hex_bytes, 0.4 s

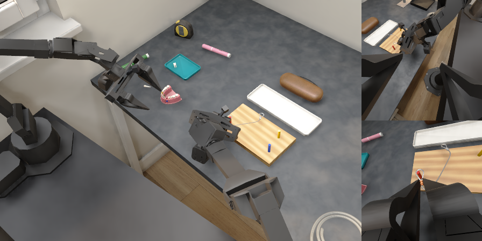R 29 1018 827, 37 68 63, 85 3 -53, 5. L -172 843 787, 70 65 -29, -48 12 -87, 66. Camera 1100, -8 77 64, 99 11 0

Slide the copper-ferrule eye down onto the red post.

8147978817957C8975FD5800800800800800800000
